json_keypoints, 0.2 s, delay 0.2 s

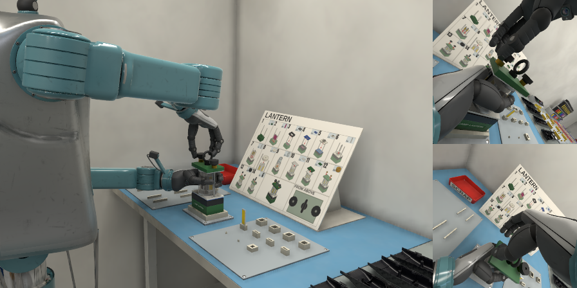R 521 126 170, 0 0 -100, 100 0 0, 41, tips 18 19 125, 24 75 125, 7 75 125. L 503 44 103, 8 -100 -1, -100 -8 -2, 9, tips 20 -38 122, 24 -69 124, 6 -55 123. Base. Camera -89 -911 455, 52 83 -21, 85 -53 1
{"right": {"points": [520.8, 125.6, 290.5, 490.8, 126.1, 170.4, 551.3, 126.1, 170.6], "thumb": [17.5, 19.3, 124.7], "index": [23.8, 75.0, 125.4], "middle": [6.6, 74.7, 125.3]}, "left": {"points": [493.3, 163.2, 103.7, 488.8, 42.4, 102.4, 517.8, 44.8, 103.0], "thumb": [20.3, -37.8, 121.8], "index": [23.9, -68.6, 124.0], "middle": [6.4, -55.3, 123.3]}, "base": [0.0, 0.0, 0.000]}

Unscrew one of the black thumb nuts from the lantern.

{"right": {"points": [533.7, 99.5, 289.1, 503.0, 99.7, 169.1, 564.2, 99.7, 169.1], "thumb": [15.2, 18.4, 124.3], "middle": [6.6, 74.9, 125.4]}, "left": {"points": [491.1, 164.7, 91.0, 491.2, 44.3, 91.1, 511.2, 46.0, 91.1], "thumb": [18.7, -61.4, 111.9], "index": [22.2, -60.9, 122.5], "middle": [5.3, -43.8, 117.7]}}
